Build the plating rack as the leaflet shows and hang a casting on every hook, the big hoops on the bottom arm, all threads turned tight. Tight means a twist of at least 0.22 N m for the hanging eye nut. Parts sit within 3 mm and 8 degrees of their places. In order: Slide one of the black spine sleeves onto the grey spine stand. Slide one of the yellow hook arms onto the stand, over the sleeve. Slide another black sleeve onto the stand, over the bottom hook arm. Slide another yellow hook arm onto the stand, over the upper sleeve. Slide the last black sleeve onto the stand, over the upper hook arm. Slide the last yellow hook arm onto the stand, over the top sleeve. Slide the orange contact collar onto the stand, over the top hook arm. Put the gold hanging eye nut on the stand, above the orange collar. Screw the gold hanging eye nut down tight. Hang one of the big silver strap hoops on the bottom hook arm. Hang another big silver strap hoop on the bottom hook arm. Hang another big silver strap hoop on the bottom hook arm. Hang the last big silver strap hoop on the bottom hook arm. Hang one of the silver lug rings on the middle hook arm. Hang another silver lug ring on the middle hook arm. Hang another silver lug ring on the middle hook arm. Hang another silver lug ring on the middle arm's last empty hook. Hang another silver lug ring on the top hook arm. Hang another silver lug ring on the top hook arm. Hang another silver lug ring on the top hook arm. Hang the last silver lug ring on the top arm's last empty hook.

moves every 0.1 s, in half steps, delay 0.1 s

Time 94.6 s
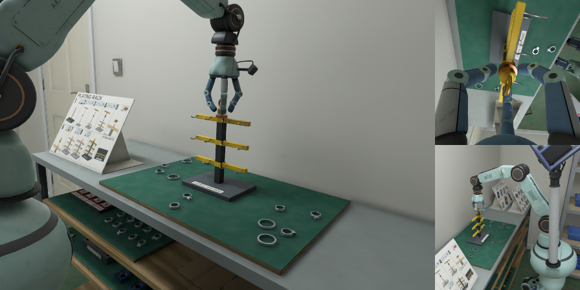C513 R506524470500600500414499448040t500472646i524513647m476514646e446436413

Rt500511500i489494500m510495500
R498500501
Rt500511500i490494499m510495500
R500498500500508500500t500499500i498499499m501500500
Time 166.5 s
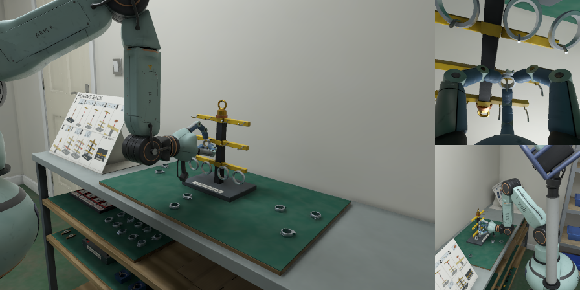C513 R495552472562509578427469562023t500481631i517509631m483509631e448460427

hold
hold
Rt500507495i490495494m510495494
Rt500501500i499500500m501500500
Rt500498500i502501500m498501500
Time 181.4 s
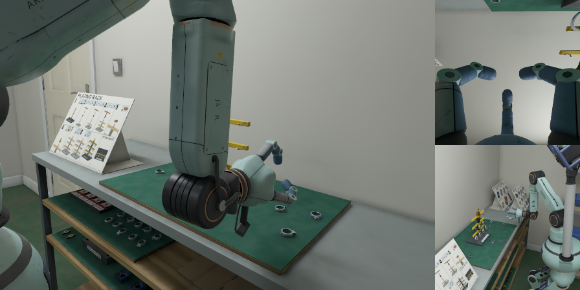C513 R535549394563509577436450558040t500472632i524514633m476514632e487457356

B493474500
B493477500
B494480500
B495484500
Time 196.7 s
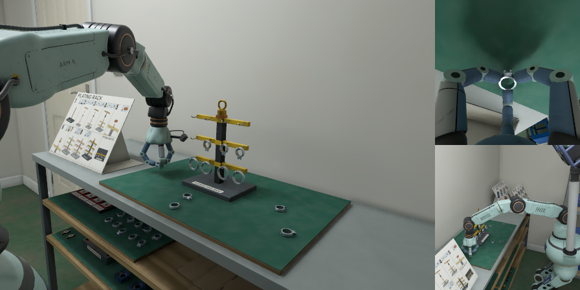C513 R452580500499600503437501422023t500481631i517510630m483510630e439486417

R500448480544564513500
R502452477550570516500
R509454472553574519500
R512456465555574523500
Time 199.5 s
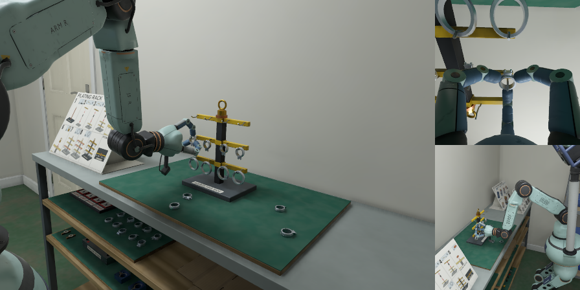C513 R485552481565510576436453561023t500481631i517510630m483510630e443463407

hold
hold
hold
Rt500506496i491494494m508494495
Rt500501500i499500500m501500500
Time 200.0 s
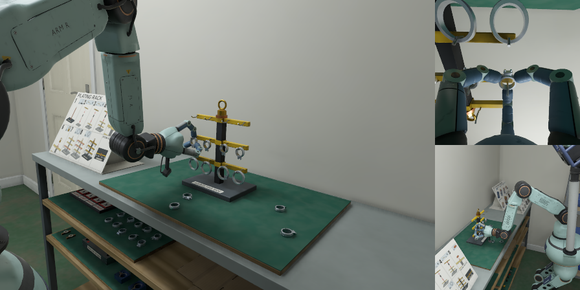C513 R485553482564510576436453561023t500481631i517510630m483510630e443464407

Rt500498500i502501500m498501500
Rt500496500i504502500m497502500
Rt500493500i505503500m495503500
Rt500493501i505503501m494503501
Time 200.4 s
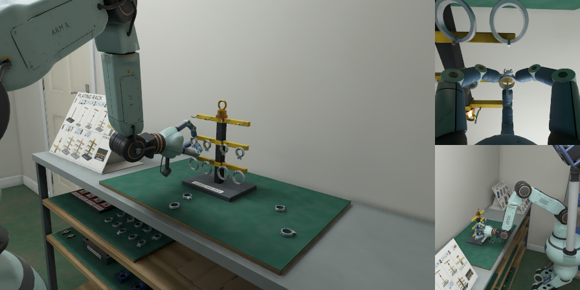C513 R485553482564510576436453561029t500477631i520511631m481511631e443464407

Rt500496501m496502501
Ri502501501m498501501
Rt500500501m499501501
hold
R495500494i500500501
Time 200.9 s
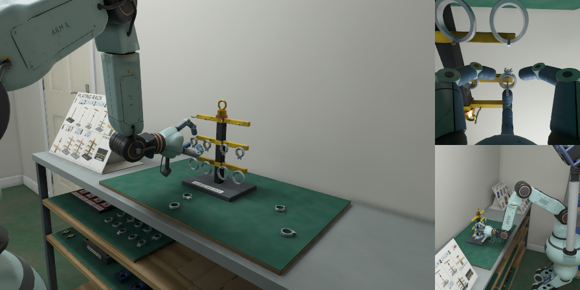C513 R485553482564510576436453561039t500472632i524514632m476514632e443464407

R485496483
R476494472501500506500
R469494462502498519500
R471496458505500539500
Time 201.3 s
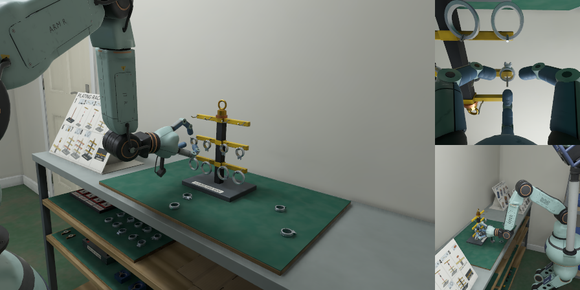C513 R480552476563513576439448560040t500472633i524514633m476514632e441460405

R480500463512502563500
R486504465516508581500
R490508465518514589500
R492510464517520592500
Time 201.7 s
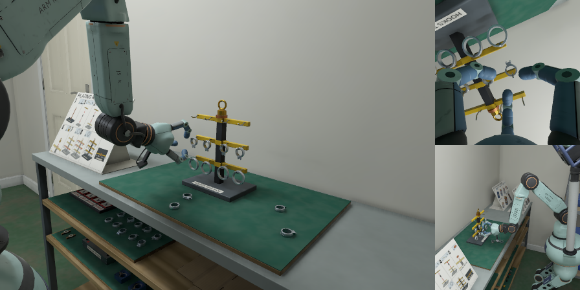C513 R477553469555534576473421555040t500472633i524514633m476514632e441450397

R494514463512526592500
R495516461508532591500
R497518457504538589500
R499520456500544584500
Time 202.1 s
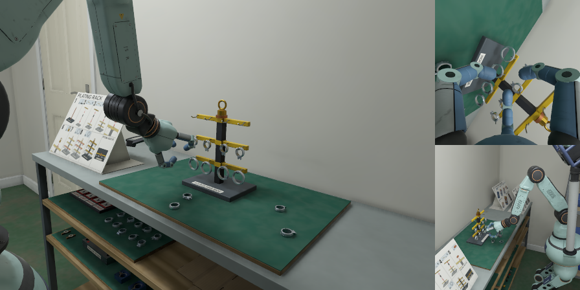C513 R474558459535563570551425542040t500472633i524514633m476514632e444438383

R500522453494550580500
R501526451487560575500
R502528453480566565500
R504530452475570560500
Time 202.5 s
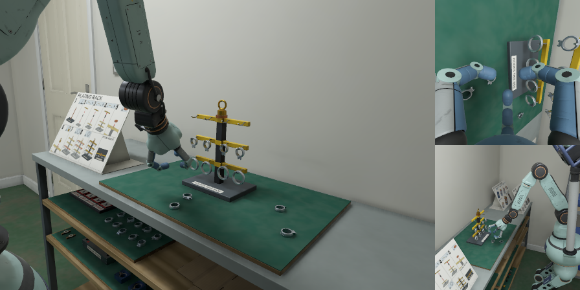C513 R474564447521583551594469512040t500472633i524514633m476514632e446435377

R506530453474574557500
R506530457471574551500
R507532459469574546500
R509532463468572535500
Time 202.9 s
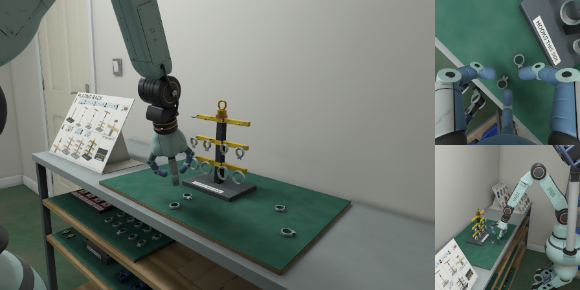C513 R475571437506597523591504459040t500472633i524514633m476514632e450438379

R507528468467560520500
R507526472469544510500
R504522480479526503500
R501516488489514501500
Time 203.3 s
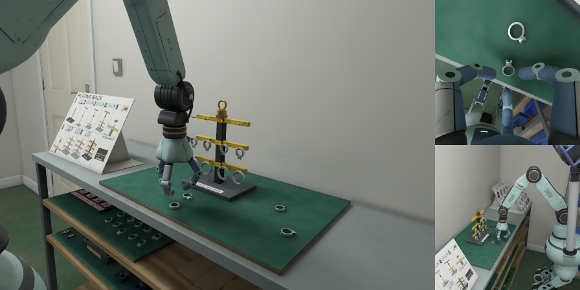C513 R476577430500600502572501430040t500472633i524514633m476514632e454443384

R500506496496506500500
hold
hold
R499516503498498501500
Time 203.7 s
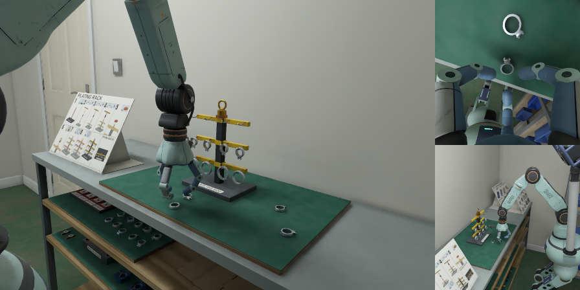C513 R476578429500600500570500428040t500472633i524514633m476514632e454444385

R499532503498496501500
R501538502500496500500
R500536500500496500500
R500528500
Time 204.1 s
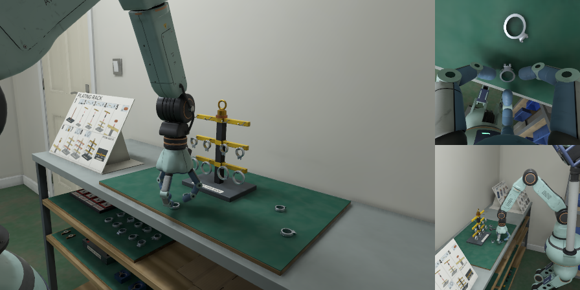C513 R476584430500600499571500430040t500472633i524514633m476514632e455447388

R500518500
R500508500
hold
hold
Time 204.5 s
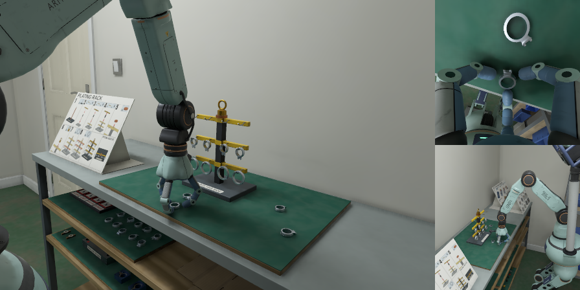C513 R476588430500600499572499430040t500472633i524514633m476514632e457450391

Rt500512500i490495500m510494500
Rt500506497i492496496m508495496
Rt500512493i484491490m516491490
Rt500514490i480488484m519489484
R500492500t500514493i482490488m517490488
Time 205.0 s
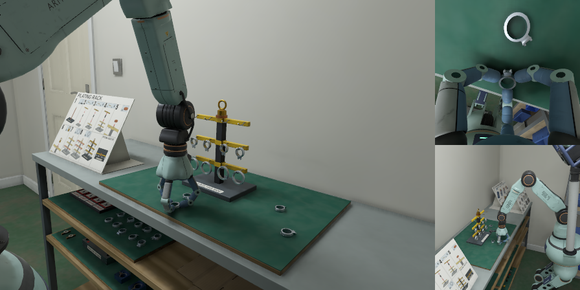C513 R476588430500600499572499430024t500480630i517510630m483510630e457450391

R500478500
R500464500504494500500t500513492
R503452501511486499500i482489486
R503450501520470495500
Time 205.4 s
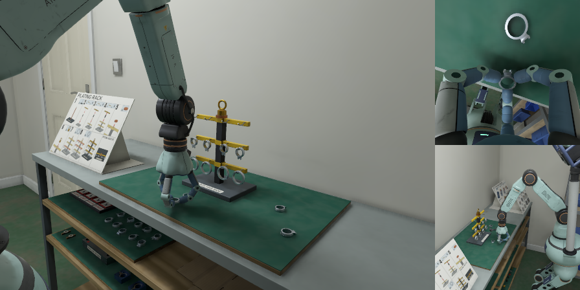C513 R476583430500600500573500432023t500481631i517510631m483510630e455447388

R502456504529452486500
R503460505531440477500
R505460506528432465500
R505456511527426454500
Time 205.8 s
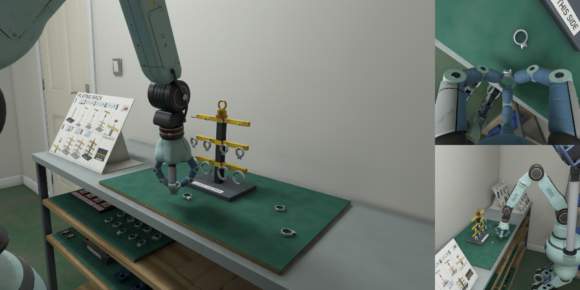C513 R477573431506598520591502460023t500481631i517510631m483510630e452438378

R506450517526424448500
R506448522524428442500
R508448527521432437500
R509450529514436431500
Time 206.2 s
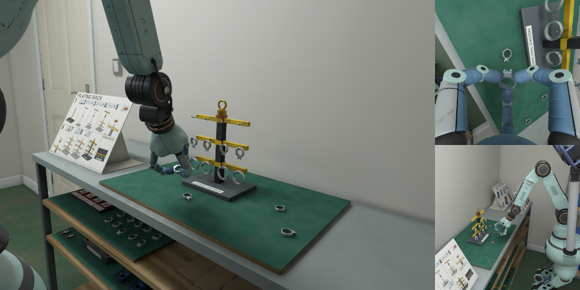C513 R479562435524585547594467512023t500481631i517510631m483510630e447431371

R508450532506442424500
R510452535502448420500
R511456537496456416500
R510458540492460413500
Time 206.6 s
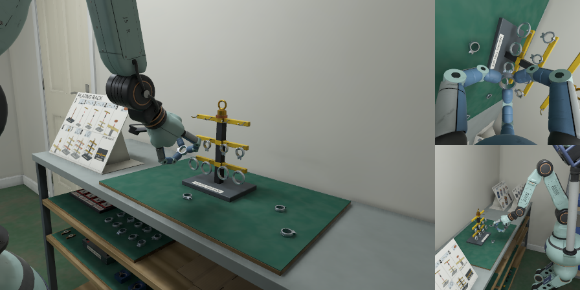C513 R481550443540563566549424543023t500481631i517510631m483510630e444430370

R511460541490466412500
R512460543487472411500
R512464545484478410500
R512468545484486415500
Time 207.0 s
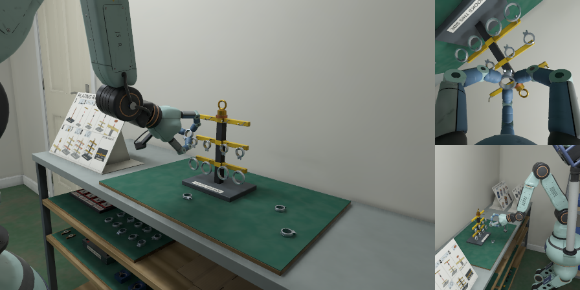C513 R484539453557533575473421556023t500481631i517510631m483510630e443436381

R515474546488494428500
R516480543492498446500
R514486533498500468500
R510492522502502486500
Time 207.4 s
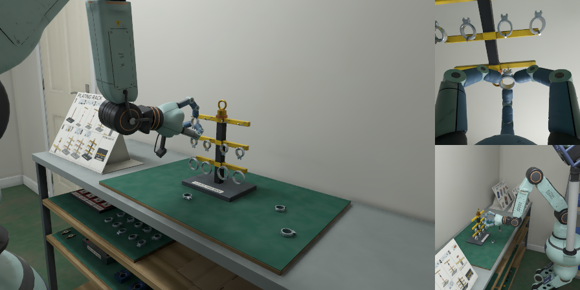C513 R488533462564512576439447559023t500481631i517510631m483510630e444443389

R505498511502500495500
hold
R500500500502500499500
hold
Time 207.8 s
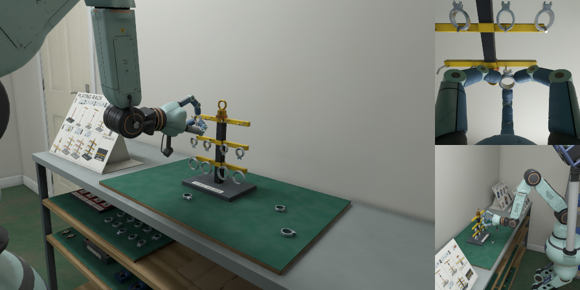C513 R489532465565507576436451559023t500481631i517510631m483510630e444445391

hold
R513500509495502503500
R524502518491502504500
R524504522495502503500i483488485m517490488
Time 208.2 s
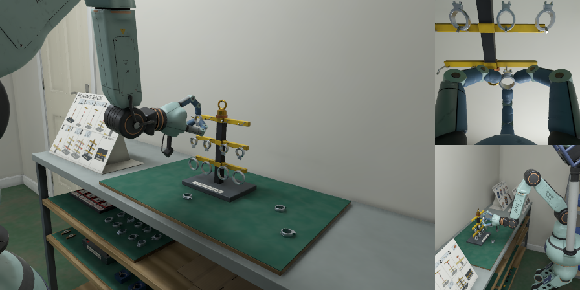C513 R490532466565508575437451560023t500481631i517510631m483510630e445445391

R521506521
R517508521
R512508516
R509510509
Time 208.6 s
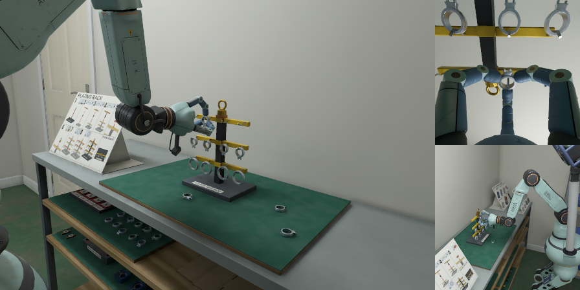C513 R495533471566510574438452562023t500481631i517510631m483510631e446446392

R504510505
R501508502498500501500
hold
hold
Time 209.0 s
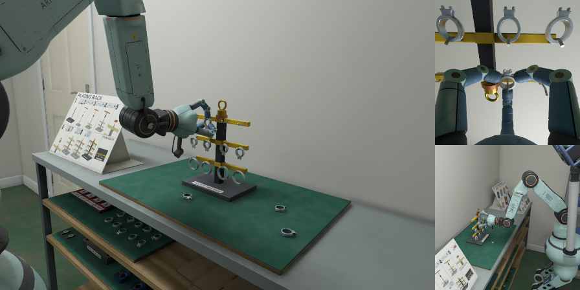C513 R496535472566511574438452562023t500481631i517510631m483510631e447448393

hold
Rt500510494i486490490m513492492
Rt500504498i495496497m505497498
Rt500499500i501500500m499500500
Rt500497500i503501500m497502500
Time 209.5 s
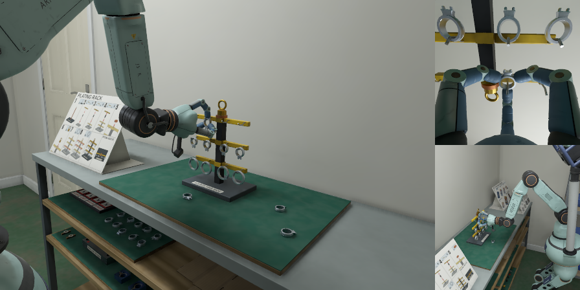C513 R496535472566511574438452562023t500480631i517510631m483510631e447448393

Rt500495501i504502500m496503500
Rt500492501i506504500m494504500
Rt500494501i505503501m495503501
Rt500497500i503502501
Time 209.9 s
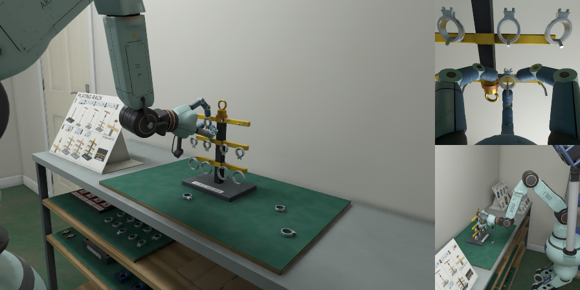C513 R496536472566511574438452562036t500473632i522513632m478513631e447448393

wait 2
R499500498
R490496489
R480494476498498501500
R469496462488494503500
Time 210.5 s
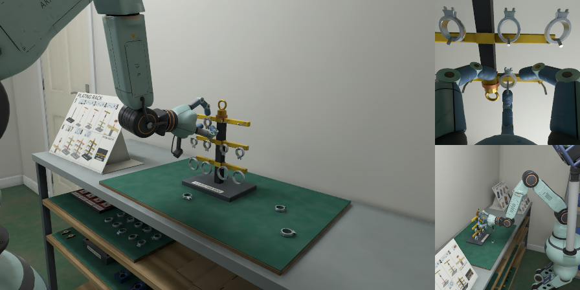C513 R495535471566511574438452562040t500472632i524514632m476514632e447447393

R462500452474490506500
R465514450451478510500
R472532456433468512500
R480550457420460513500
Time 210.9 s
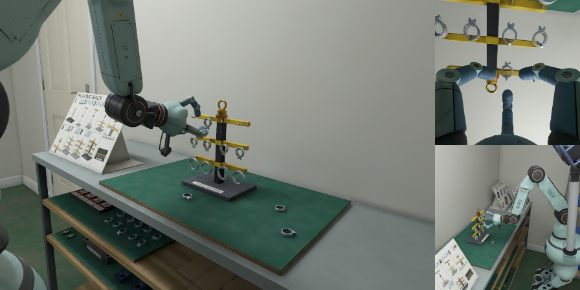C513 R487538460555535576432466565040t500472632i524514632m476514632e444434378

R484566461417454511500
R489576468417448512500
R494582474418446514500
R502584477420444513500
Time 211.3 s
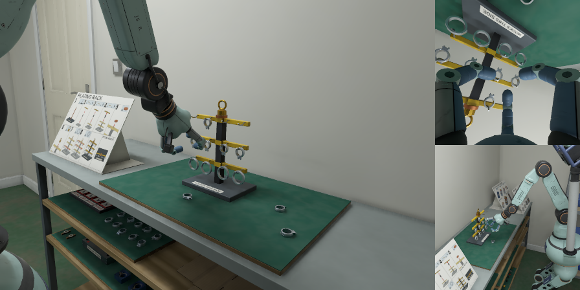C513 R483552453530575559415493552040t500472632i524514632m476514632e445432372

R504580485426444513500
R505574491435450513500
R504564494448460511500
R503548496467474509500
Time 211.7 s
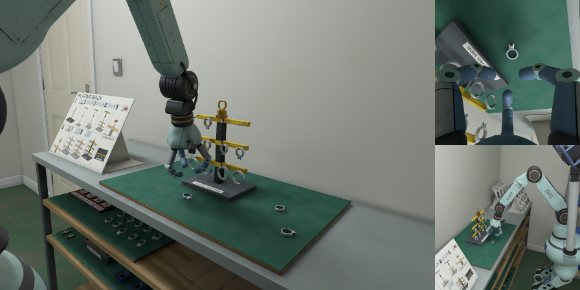C513 R483570448506598517401504514040t500472632i524514632m476514632e453443385

R501532497483486506500
R499516498492494502500
hold
hold
